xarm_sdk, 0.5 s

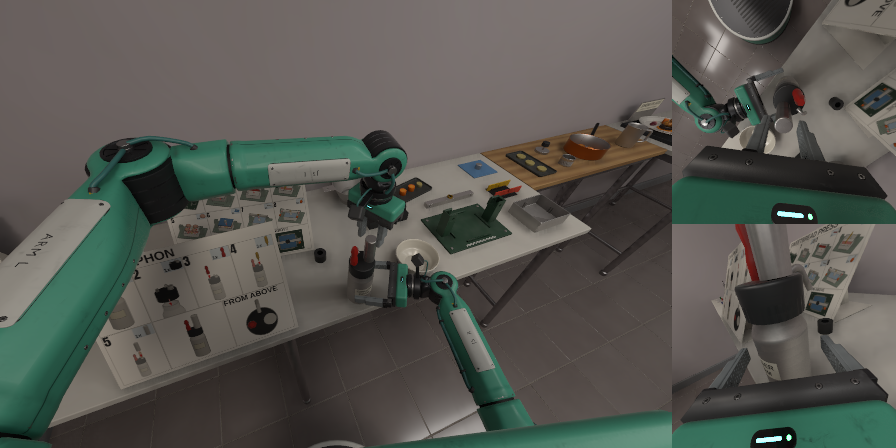R 548 -123 72, 30 94 -14, 95 -30 0, 105. L 550 -131 252, 1 0 -100, 72 69 0, 40. Base. Camera 138 -9 705, 71 -7 -70, -10 -100 0
right.set_servo_cartesian([547.9, -122.9, 72.3, -179.8, -81.7, 72.1])
right.set_gripper_position(808)
left.set_servo_cartesian([550.4, -130.6, 251.8, 179.7, 0.2, 133.8])
left.set_gripper_position(306)
base.move(0.0, 0.0, 0.0)

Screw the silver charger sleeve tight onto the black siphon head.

right.set_servo_cartesian([522.5, -200.2, 103.7, -179.9, -81.8, 72.2])
left.set_servo_cartesian([515.8, -104.3, 304.6, 179.7, 0.1, 133.8])
base.move(-0.1, -0.1, 0.0)
